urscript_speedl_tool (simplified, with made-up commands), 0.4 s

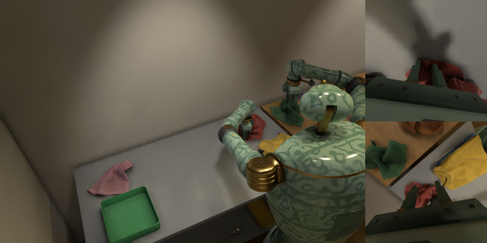R 510 912 1202, 0 100 0, -4 0 -100, 44. L 291 1137 1202, 0 100 0, -10 0 99, 29. Base. Camera 1152, -4 64 77, 100 6 0

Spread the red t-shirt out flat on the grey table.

right: speedl(in_tool([0.000, 0.000, 0.000, 0.00, 0.00, 0.00]), a=5)
right: rq_move(153)
left: speedl(in_tool([0.001, 0.011, 0.000, 0.00, -0.01, 0.00]), a=5)
left: rq_move(214)
set_base([0.000, 0.000, 0.000])
